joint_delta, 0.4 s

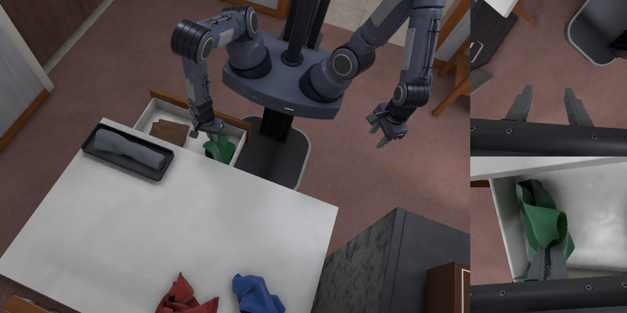R joints -6 62 -26 125 -71 -16 65, 319 -187 775, 0 22 -98, 0 -98 -22, 5. L joints 60 -7 26 132 -19 44 -77, 244 364 1023, 0 0 -100, -82 -57 0, 45. Torso joints 590. Base. Camera 959 98 1940, -45 -13 -88, -36 93 5

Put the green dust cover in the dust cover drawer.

R609524502451387454516502 L500500500500500500500500
